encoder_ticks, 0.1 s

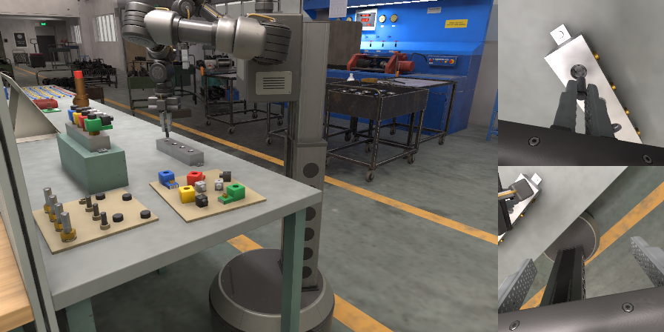R joints 127 33 -85 142 -79 38 -156, 334 -195 1163, 0 0 -100, 0 -100 0, 110. L joints 99 -7 -107 101 -71 6 96, 414 -41 939, 0 1 -100, -98 21 1, 11. Torso joints 762. Base. Camera 269 1306 1253, -12 -94 -33, -99 13 0
3491,2429,1077,3667,1154,2480,274,110,3177,1963,834,3195,1241,2116,3140,11,762,0,0,2048

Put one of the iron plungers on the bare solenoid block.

3491,2428,1077,3667,1154,2480,275,110,3174,1955,838,3179,1236,2114,3170,0,762,0,0,2048
